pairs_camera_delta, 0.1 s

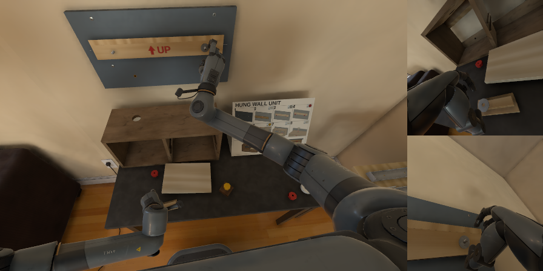R 15 -302 616, -10 -78 62, 50 -58 -65, 26, tips 18 17 108, 27 75 109, 6 44 74, -13 40 67. L -200 305 731, 0 62 79, 60 63 -49, 25, tips 17 -17 108, 27 -75 109, 6 -44 75, -13 -40 67. Base. Head -9 52. Camera 810, 0 -62 -78

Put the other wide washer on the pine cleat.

R: position x=+0 y=+0 z=+0 grip=-1 thumb thumb_x=+0 thumb_y=+0 thumb_z=+0 index index_x=+0 index_y=+0 index_z=+0 middle middle_x=+0 middle_y=+0 middle_z=+0 ring ring_x=+0 ring_y=+0 ring_z=-1 | L: position x=-1 y=+12 z=+16 rotation rx=+0.1 ry=+0.1 rz=+0.0 grip=+1 thumb thumb_x=+0 thumb_y=+0 thumb_z=-1 index index_x=+0 index_y=+0 index_z=+0 middle middle_x=+0 middle_y=+0 middle_z=+0 ring ring_x=+0 ring_y=+0 ring_z=+0
